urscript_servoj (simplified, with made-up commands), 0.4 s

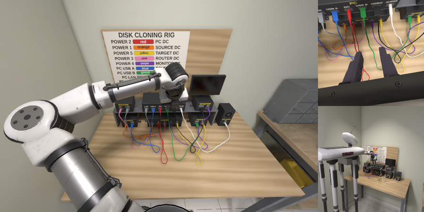R joints -68 109 73 121 -93 -81 -74, 715 23 304, 42 2 -91, 26 -96 10, 32. Torso joints 660. Base. Camera 255 14 664, 78 13 -61, 16 -99 0
servoj([-1.1872, 1.8984, 1.2744, 2.1105, -1.6297, -1.4196, -1.2930])
rq_move(181)
set_torso([0.660])
set_base([0.000, 0.000, 0.0000])

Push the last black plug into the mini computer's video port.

servoj([-1.3946, 1.8873, 1.0629, 2.2427, -1.7929, -1.4817, -1.3051])
rq_move(57)
set_torso([0.659])
